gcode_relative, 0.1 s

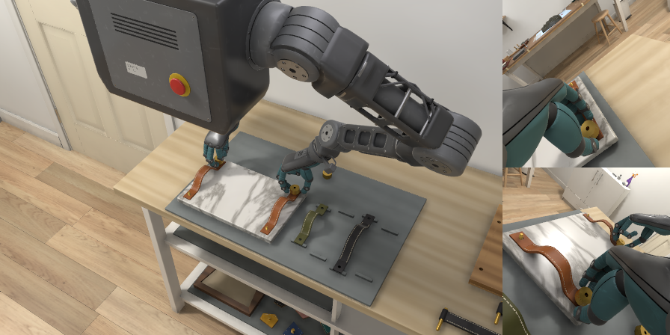R 221 -126 54, 0 0 -100, -26 96 0, 31, tips 15 24 125, 24 70 126, 6 69 126, -10 40 66. L 220 132 56, 1 0 -100, 100 -8 1, 30, tips 15 -24 125, 24 -69 125, 6 -69 125, -10 -40 66. Base. Camera -665 -621 1094, 59 43 -69, 54 -84 -6

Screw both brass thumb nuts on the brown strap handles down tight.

T1 G91 G1 X0.3 Y0.0 Z-0.5 A0.1 B0.0 C12.0 S30.7
T2 G91 G1 X0.0 Y0.0 Z0.0 A0.2 B0.1 C12.6 S29.8
